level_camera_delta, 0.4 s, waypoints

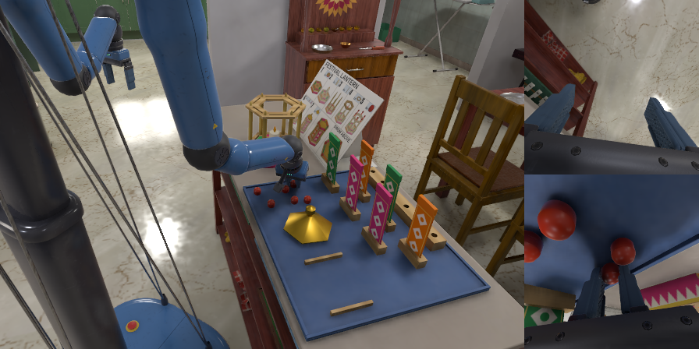R 127 707 967, 16 87 47, -95 0 32, 22. L -501 490 1259, 0 100 0, -87 0 49, 94. Base. Camera 1535, 2 57 82, 100 -3 0

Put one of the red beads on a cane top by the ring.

R502372555500500500496 L500500500 B500500500
